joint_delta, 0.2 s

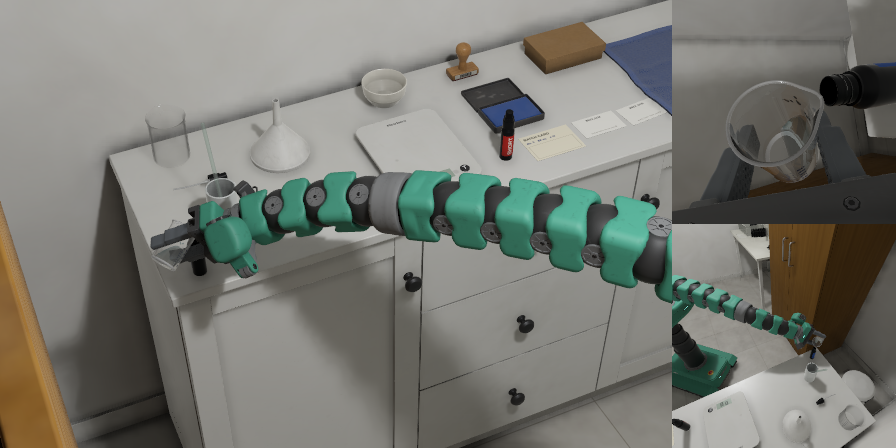R joints 8 30 -3 3 -126 -8 14, 1007 35 93, 86 28 -42, -30 -38 -88, 45. Torso joints 275. Camera 227 1124 1339, 30 -67 -68, -93 -38 -3

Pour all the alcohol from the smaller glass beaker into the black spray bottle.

R505501497499504500497484
